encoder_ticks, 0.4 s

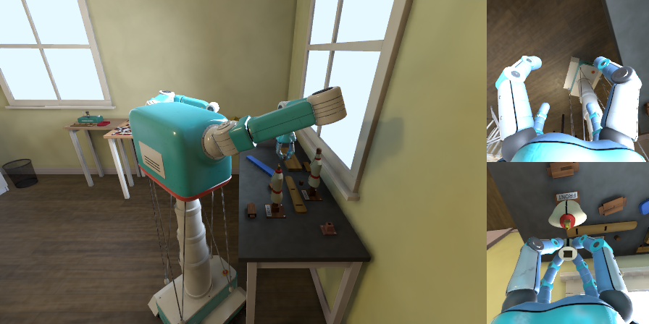R joints 110 82 -103 128 -74 74 -112, 354 -294 320, 1 -2 -100, 99 -12 1, 21, tips 0 -18 122, 18 0 123, 0 16 122, -16 0 123. L joints 69 70 -72 113 -93 81 26, 420 300 214, 1 1 -100, 85 -52 0, 99, tips 0 56 123, 57 0 123, 0 -56 123, -56 0 123. Torso joints 523. Base. Camera -435 -794 754, 64 62 -45, 70 -72 1
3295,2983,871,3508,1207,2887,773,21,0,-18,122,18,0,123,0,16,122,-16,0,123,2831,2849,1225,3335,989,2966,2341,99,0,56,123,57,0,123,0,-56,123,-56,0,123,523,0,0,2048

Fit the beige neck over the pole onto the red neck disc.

3294,2979,884,3538,1207,2884,737,6,0,-2,114,-7,-2,108,1,-5,110,6,-2,110,2831,2849,1225,3334,989,2966,2341,99,0,56,123,56,0,123,0,-56,123,-56,0,123,523,0,0,2048
